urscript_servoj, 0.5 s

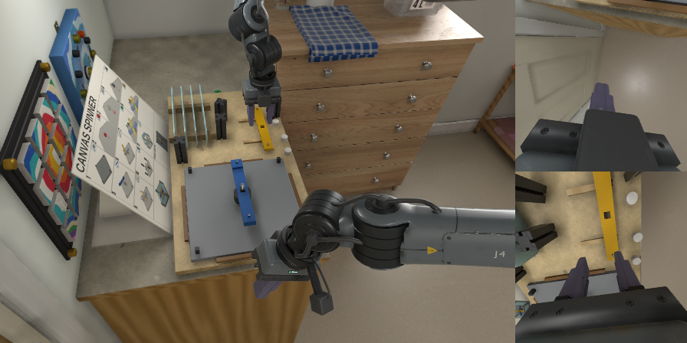R joints 37 56 -105 109 -36 -44 35, 188 -262 917, 0 -1 -100, -100 0 0, 43. L joints -31 32 -19 115 -5 -57 -50, 291 250 965, 37 0 -93, -93 0 -37, 0. Torso joints 786. Base. Camera 373 506 1572, -16 -65 -74, -98 19 4
servoj([0.6497, 0.9707, -1.8274, 1.9097, -0.6222, -0.7596, 0.6104]) # right
rq_move(140) # right
servoj([-0.5365, 0.5532, -0.3300, 2.0153, -0.0792, -0.9866, -0.8719]) # left
rq_move(255) # left
set_torso([0.786])
set_base([0.000, 0.000, 0.0000])

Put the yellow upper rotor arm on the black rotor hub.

servoj([0.5800, 1.0489, -1.8798, 1.8020, -0.3929, -0.6501, 0.3999]) # right
servoj([-0.5362, 0.5539, -0.3305, 2.0154, -0.0775, -0.9874, -0.8727]) # left
